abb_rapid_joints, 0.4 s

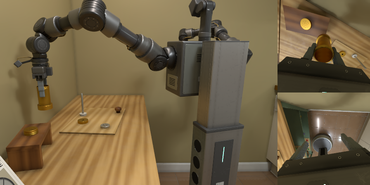R joints 121 13 -123 76 -72 35 150, 607 -180 1081, 0 0 -100, 0 -100 0, 110. L joints 34 129 -70 79 -67 37 141, 61 801 1070, 1 -1 -100, 100 -6 1, 51. Torso joints 728. Base. Camera -897 639 1283, 93 -28 -23, -28 -96 0
T_ROB_R: MoveAbsJ [121.0,12.6,-123.3,76.1,-72.5,35.4,150.0], vmax, fine, tool0;
T_ROB_R: g_MoveTo 110.0;
T_ROB_L: MoveAbsJ [33.6,128.5,-70.4,78.5,-66.7,36.9,140.7], vmax, fine, tool0;
T_ROB_L: g_MoveTo 51.4;
Set_torso [728.5];
Set_base [0.0,0.0,0.0];

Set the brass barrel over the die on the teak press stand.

T_ROB_R: MoveAbsJ [121.0,12.8,-123.3,76.2,-72.4,35.3,150.0], vmax, fine, tool0;
T_ROB_L: MoveAbsJ [37.9,125.4,-84.7,63.3,-64.4,41.9,134.7], vmax, fine, tool0;
T_ROB_L: g_MoveTo 41.4;
